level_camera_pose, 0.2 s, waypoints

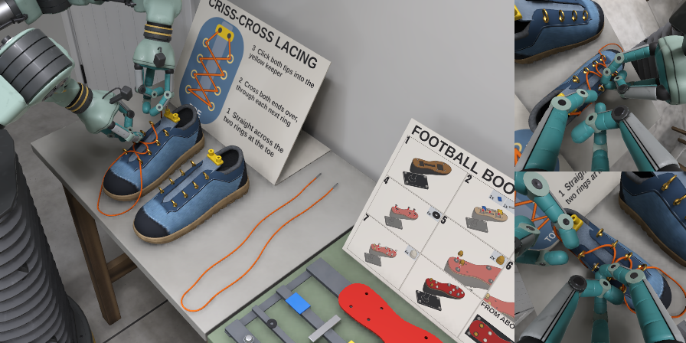R -263 902 1047, 60 77 22, -38 51 -77, 7, tips 0 24 111, 6 3 144, -4 3 144. L -239 857 1081, -18 84 -51, -69 -47 -55, 20, tips 0 -28 100, 12 -7 147, -11 -7 146. Base. Camera 1000, 0 70 72, 100 0 0
R434725512560577522462551423007t500500500i500500500m500500500 L440714520482584449431453445020t500500500i500500500m500500500 B500500500

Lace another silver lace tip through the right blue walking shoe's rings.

R434725512545587518457539418010t500500501i493497496m516501491 L441713521t500499501i500499500
